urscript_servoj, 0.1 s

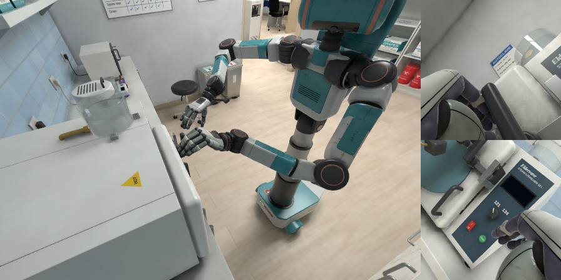R joints 76 66 -91 119 18 -32 66, 553 -173 1026, 43 17 -89, 80 39 46, 93, tips 15 -10 122, 21 103 119, 4 105 123, -13 106 120, -29 101 99. L joints 46 23 -56 94 -64 -58 92, 684 76 1151, 97 10 -20, -20 -3 -98, 4, tips 15 -38 122, 20 -56 121, 4 -58 123, -12 -58 120, -28 -60 108. Torso joints 466. Camera 756 503 1566, -28 -69 -67, -90 43 -6
servoj([1.3194, 1.1524, -1.5956, 2.0798, 0.3109, -0.5595, 1.1515]) # right
rq_move(0) # right
set_thumb([0.015, -0.010, 0.122]) # right
set_index([0.021, 0.103, 0.119]) # right
set_middle([0.004, 0.105, 0.123]) # right
set_ring([-0.013, 0.106, 0.120]) # right
set_little([-0.029, 0.101, 0.099]) # right
servoj([0.8049, 0.3979, -0.9766, 1.6403, -1.1145, -1.0130, 1.6067]) # left
rq_move(243) # left
set_thumb([0.015, -0.038, 0.122]) # left
set_index([0.020, -0.056, 0.121]) # left
set_middle([0.004, -0.058, 0.123]) # left
set_ring([-0.012, -0.058, 0.120]) # left
set_little([-0.028, -0.060, 0.108]) # left
set_torso([0.466])

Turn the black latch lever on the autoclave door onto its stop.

servoj([1.3179, 1.1561, -1.5957, 2.0772, 0.3104, -0.5520, 1.1520]) # right
set_index([0.021, 0.104, 0.120]) # right
set_little([-0.029, 0.101, 0.098]) # right
servoj([0.8105, 0.3794, -0.9830, 1.6351, -1.1089, -1.0176, 1.5796]) # left
rq_move(234) # left
set_thumb([0.015, -0.035, 0.122]) # left
set_index([0.022, -0.058, 0.122]) # left
set_middle([0.004, -0.060, 0.123]) # left
set_ring([-0.012, -0.061, 0.120]) # left
set_little([-0.028, -0.063, 0.108]) # left
